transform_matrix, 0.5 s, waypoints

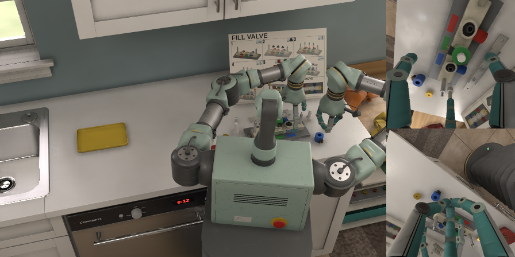R 411 -251 138, 0 0 -100, -45 89 0, 3, tips 0 -9 146, 9 4 146, -8 4 146. L 516 -125 90, 0 0 -100, 29 96 0, 142, tips 0 80 147, 68 -39 148, -68 -40 148. Base. Camera -871 69 1312, 72 10 -69, 12 -99 -2
right matrix: -0.893 -0.450 -0.001 0.411 -0.450 0.893 -0.001 -0.251 0.001 -0.001 -1.000 0.138; gripper: 0.003; thumb: 0.000 -0.009 0.146; index: 0.009 0.004 0.146; middle: -0.008 0.004 0.146
left matrix: -0.958 0.288 -0.004 0.516 0.288 0.958 -0.001 -0.125 0.004 -0.002 -1.000 0.090; gripper: 0.142; thumb: 0.000 0.080 0.147; index: 0.068 -0.039 0.148; middle: -0.068 -0.040 0.148
base: 0.000 0.000 0.000

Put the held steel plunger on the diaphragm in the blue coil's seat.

right matrix: -0.895 -0.447 -0.003 0.418 -0.447 0.895 -0.004 -0.228 0.005 -0.002 -1.000 0.138; gripper: 0.000; thumb: -0.001 0.000 0.141; index: -0.002 0.000 0.140; middle: 0.001 -0.003 0.140
left matrix: -0.958 0.288 -0.004 0.521 0.288 0.958 -0.001 -0.098 0.004 -0.002 -1.000 0.105; gripper: 0.119; thumb: 0.000 0.067 0.147; index: 0.057 -0.033 0.147; middle: -0.058 -0.033 0.147
base: 0.000 0.001 -0.001
